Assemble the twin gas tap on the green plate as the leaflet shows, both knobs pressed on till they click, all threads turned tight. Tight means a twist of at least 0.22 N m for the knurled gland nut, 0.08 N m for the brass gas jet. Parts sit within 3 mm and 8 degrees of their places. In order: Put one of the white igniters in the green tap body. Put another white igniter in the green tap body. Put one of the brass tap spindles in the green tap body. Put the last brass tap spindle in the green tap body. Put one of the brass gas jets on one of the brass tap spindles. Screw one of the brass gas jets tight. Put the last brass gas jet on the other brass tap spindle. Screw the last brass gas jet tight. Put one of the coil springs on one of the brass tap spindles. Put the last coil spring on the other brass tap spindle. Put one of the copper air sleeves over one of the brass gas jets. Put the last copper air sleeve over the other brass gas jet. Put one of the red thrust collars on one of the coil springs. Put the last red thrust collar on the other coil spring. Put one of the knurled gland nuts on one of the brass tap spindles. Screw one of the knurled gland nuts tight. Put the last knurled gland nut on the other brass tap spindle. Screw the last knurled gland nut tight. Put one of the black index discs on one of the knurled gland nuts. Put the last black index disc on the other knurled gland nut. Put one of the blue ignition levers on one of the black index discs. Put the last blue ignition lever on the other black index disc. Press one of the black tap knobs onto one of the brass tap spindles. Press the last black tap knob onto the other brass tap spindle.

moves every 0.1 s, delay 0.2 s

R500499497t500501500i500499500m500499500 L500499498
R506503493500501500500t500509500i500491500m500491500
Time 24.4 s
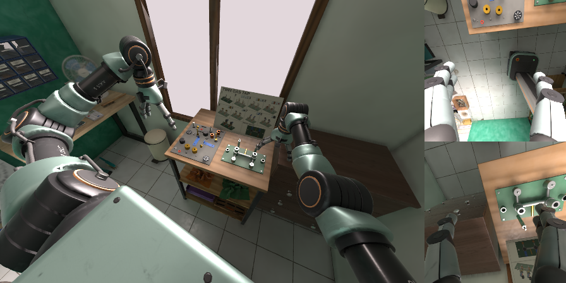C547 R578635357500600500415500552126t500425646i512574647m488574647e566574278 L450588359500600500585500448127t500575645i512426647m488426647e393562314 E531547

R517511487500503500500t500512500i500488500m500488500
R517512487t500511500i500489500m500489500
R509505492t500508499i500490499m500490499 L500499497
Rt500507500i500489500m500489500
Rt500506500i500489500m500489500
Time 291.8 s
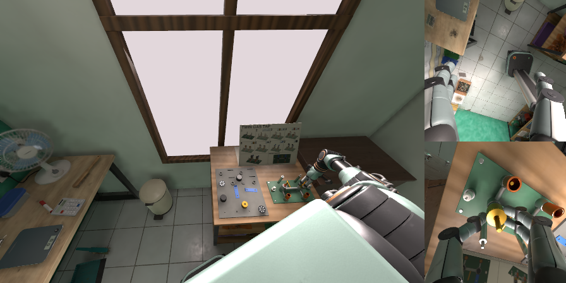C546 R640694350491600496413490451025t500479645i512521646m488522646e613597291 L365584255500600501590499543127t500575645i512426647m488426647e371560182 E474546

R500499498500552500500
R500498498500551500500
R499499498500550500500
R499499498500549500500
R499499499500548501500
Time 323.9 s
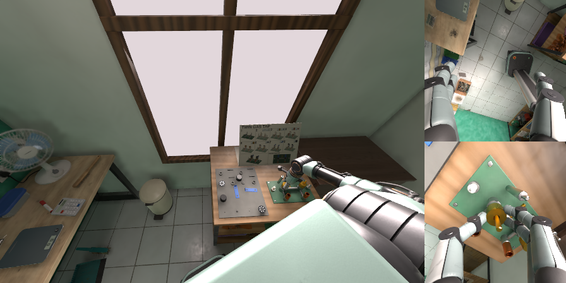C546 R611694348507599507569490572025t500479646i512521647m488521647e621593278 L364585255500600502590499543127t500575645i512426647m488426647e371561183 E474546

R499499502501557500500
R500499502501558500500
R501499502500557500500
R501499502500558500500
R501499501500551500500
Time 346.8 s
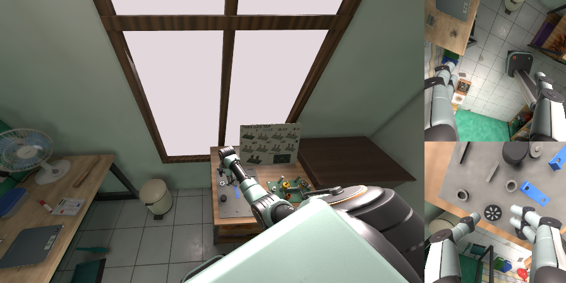C546 R522698359502600497563496422049t500466645i512533647m488533647e552627288 L365585255500600502590499543127t500575645i512426647m488426647e372560182 E474546

hold
hold
R501500499
hold
R502500499
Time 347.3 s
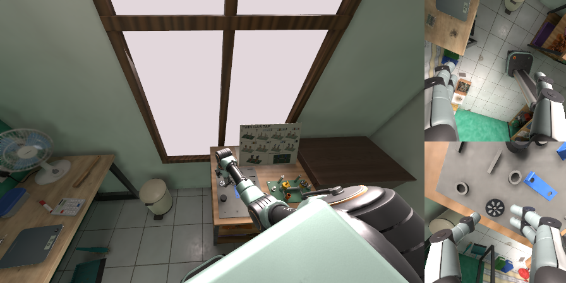C546 R519699358502600498562497422049t500466645i512533647m488533647e549627288 L365585255500600502590499543127t500575645i512426647m488426647e372560182 E474546

hold
R502500500
hold
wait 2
R501506499
R502512499
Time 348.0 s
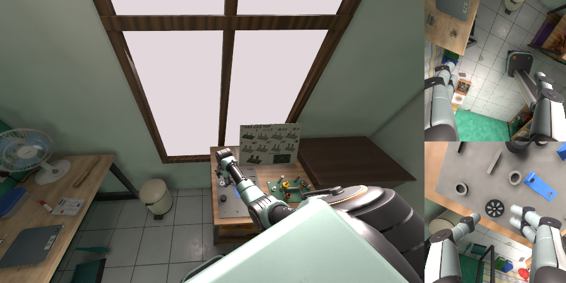C546 R519700358502600497562497422049t500466645i512533647m488533647e549627288 L365585255500600502590499543127t500575645i512426647m488426647e372560182 E474546

R501516499
R501517499
R501513499
R501506500
R501502500
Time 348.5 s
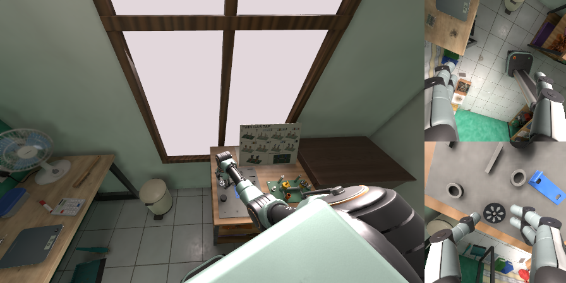C546 R519707358502600497562496422049t500466645i512533647m488533647e548627289 L365585255500600502590499543127t500575645i512426647m488426647e372560182 E474546

hold
hold
Rt500505500i500495500m500495500
hold
Ri500495500m500495500
Rt500505500i500495500m500494500
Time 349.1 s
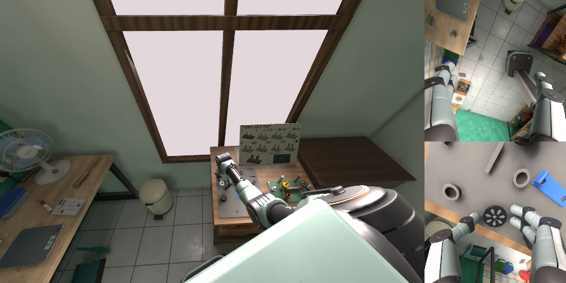C546 R519708358502600498562497422046t500468646i512531647m488531647e548627289 L365585255500600502590499543127t500575645i512426647m488426647e372560182 E474546

Rt500505500i500495500m500494500
Rt500505500i500495500m500494500
Rt500505500i500495500m500494500
Rt500501500i500495500m500499500
Ri500495500
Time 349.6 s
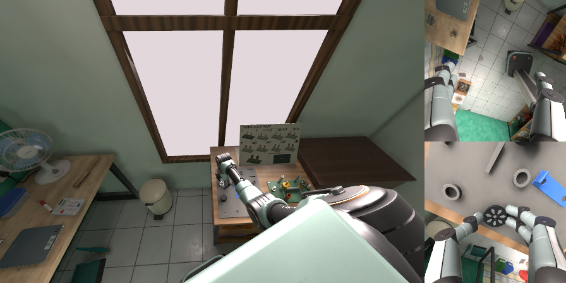C546 R519708358502600498562497422034t500473646i512524647m488524647e548627289 L365585255500600502590499543127t500575645i512426647m488426647e372560182 E474546

Rt500505499i500498500m500496499
Rt500509498i500496499m500492498
Rt500514496i500494498m500490497
R501499499i500493497
R501496499i500492497m500490497
R501492500t500513496
R501487500i500493498
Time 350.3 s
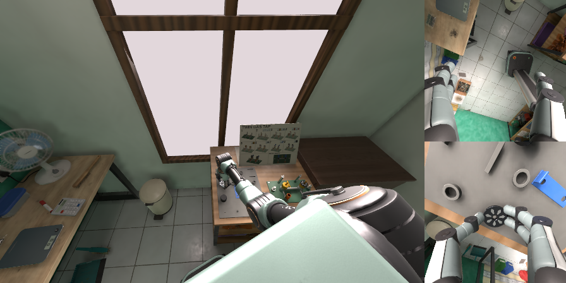C546 R519708358502600498562497422031t500474646i512521646m488523647e548627289 L365585255500600502590499543127t500575645i512426647m488426647e372560182 E474546

R501484500
R501483499
R501484499
R501488500
R501492500
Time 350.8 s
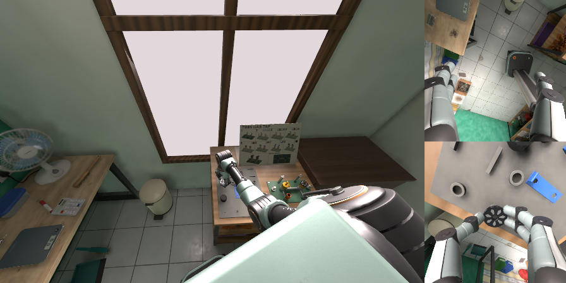C546 R519702358502600498562497422031t500474646i512521646m488523647e549627288 L365584255500600502590499543127t500575645i512426647m488426647e372560182 E474546

hold
hold
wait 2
R501499500
R501499501
hold
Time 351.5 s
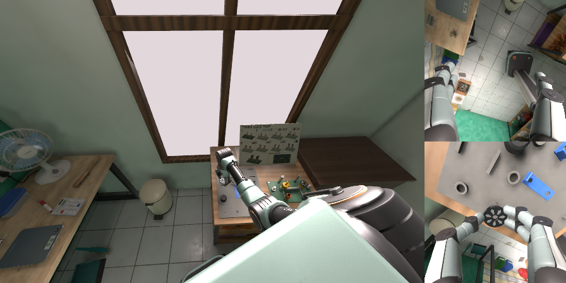C546 R519699358502600497562497422031t500474646i512521646m488523647e550628287 L365585255500600502590499543127t500575645i512426647m488426647e372560182 E474546

hold
R501499499
hold
R503499499
R513498498
R525497497
R540494496
